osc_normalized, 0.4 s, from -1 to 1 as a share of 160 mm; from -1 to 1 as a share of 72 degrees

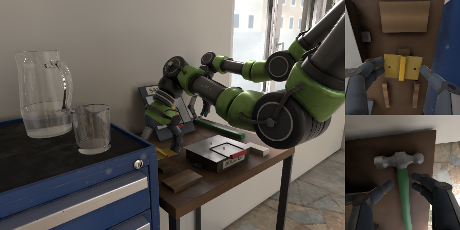R 669 -368 52, 0 0 -100, -36 -93 0, 36, tips 0 -27 145, 12 26 147, -12 26 146. L 589 61 55, 0 -1 -100, 44 90 -1, 73, tips 0 45 145, 12 -45 147, -12 -45 146. Base. Camera 206 616 360, 50 -82 -28, -85 -52 -2

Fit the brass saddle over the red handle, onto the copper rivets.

[0.000, 0.000, 0.000, 0.000, 0.000, 0.000, 0.42, 0.000, 0.000, 0.000, 0.000, 0.000, 0.000, 0.000, 0.000, 0.000, -0.192, -0.152, 0.079, -0.001, 0.001, -0.345, 0.09, 0.000, 0.000, 0.000, 0.000, 0.000, 0.000, 0.000, 0.000, 0.000, 0.000, 0.000, 0.000]
